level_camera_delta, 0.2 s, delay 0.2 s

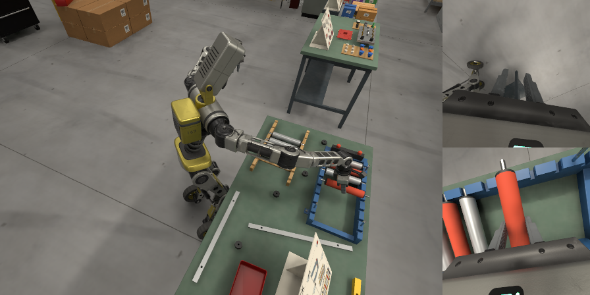R 650 1049 680, 33 93 -16, -43 -1 -90, 37. L 129 998 1702, 1 100 0, 95 -1 33, 34. Base. Camera 1155, 2 74 67, 100 -2 0

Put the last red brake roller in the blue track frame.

R499508501500500500463 L500500500
